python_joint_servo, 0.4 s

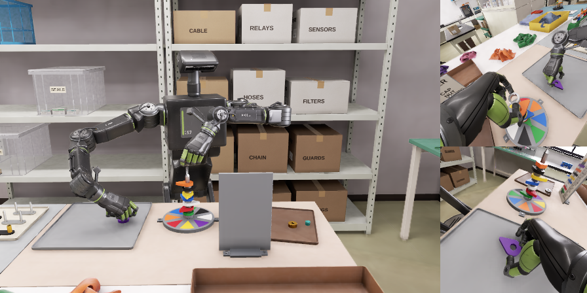R joints 59 66 -74 74 125 -81 -70, 394 -360 19, -37 11 -92, 25 97 1, 31, tips 16 15 107, 16 79 108, 6 43 74, -10 41 66, -21 39 60. L joints 95 18 -86 98 79 -55 57, 454 -118 227, -21 -31 -93, -82 57 0, 13, tips 18 -27 107, 18 -65 108, 7 -45 63, -10 -42 56, -22 -42 51. Torso joints 392. Base. Camera 1701 -311 642, -93 24 -26, 25 97 0
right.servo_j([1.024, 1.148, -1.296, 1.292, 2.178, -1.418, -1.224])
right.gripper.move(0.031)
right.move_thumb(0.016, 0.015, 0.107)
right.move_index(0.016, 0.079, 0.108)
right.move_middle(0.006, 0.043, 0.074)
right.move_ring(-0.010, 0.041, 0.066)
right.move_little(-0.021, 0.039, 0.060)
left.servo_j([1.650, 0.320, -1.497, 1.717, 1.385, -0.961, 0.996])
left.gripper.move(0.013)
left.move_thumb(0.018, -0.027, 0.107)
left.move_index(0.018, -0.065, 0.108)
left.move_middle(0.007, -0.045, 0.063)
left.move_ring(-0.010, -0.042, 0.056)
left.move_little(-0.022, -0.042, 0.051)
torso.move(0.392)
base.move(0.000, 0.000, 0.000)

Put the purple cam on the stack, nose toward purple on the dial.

right.servo_j([1.021, 1.142, -1.298, 1.285, 2.173, -1.411, -1.230])
right.gripper.move(0.032)
right.move_thumb(0.015, 0.015, 0.107)
right.move_index(0.015, 0.079, 0.108)
right.move_middle(0.006, 0.044, 0.074)
right.move_ring(-0.010, 0.041, 0.065)
left.servo_j([1.648, 0.324, -1.497, 1.720, 1.384, -0.959, 0.995])
left.gripper.move(0.000)
left.move_thumb(0.018, -0.034, 0.103)
left.move_index(0.020, -0.055, 0.104)
